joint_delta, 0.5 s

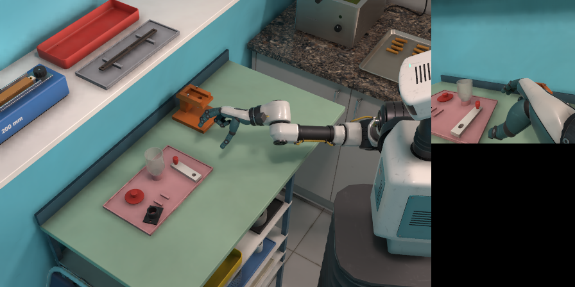R joints -5 40 114 12 -34 67, 524 -365 1015, 63 35 -70, 75 -50 43, 84, tips 15 -4 124, 23 93 126, 6 97 125, -10 40 66, -21 39 60. Torso joints 389. Base. Camera 333 899 2244, 10 -70 -71, -99 -12 -2

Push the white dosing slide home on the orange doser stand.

R732449371815253181473t500515500i501489500m500485500r500500500l500500500 B500500500
